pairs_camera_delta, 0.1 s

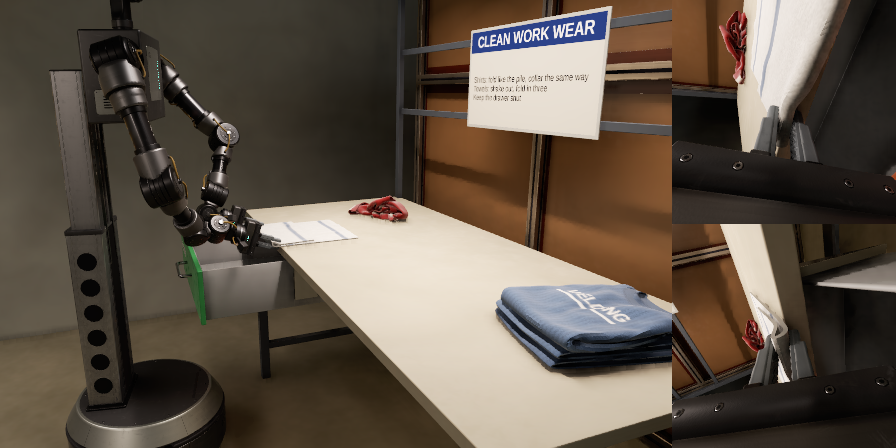R -205 67 1838, 88 23 40, -30 95 12, 14. L -294 10 2066, 88 23 41, -31 95 11, 14. Base. Camera 1340, -1 -97 -24

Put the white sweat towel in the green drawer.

R: position x=-2 y=-1 z=-1 rotation rx=+0.3 ry=+0.4 rz=-1.4 grip=-3 | L: position x=-1 y=+0 z=-1 rotation rx=+0.6 ry=+0.3 rz=-1.1 grip=-3 | base forward=+0 left=+0 turn_left=+0.0
